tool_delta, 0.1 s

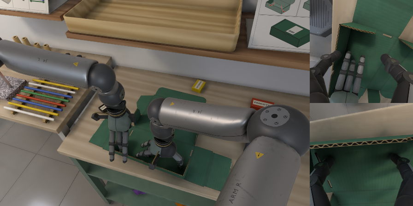R -6 744 362, 0 100 1, -92 0 38, 108, tips 0 -63 145, 23 102 129, 0 62 146, -23 102 129. L -146 653 421, 2 100 1, 15 -1 99, 76, tips 0 46 145, 23 -103 129, 0 -47 147, -23 -103 129. Base. Camera 763, -4 75 66, 100 6 0

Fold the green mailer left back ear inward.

R501499518506501500499t500503501m500502502r500500500 L500527497499499473499t500498498i500500500m500499499r500500500 B500500500
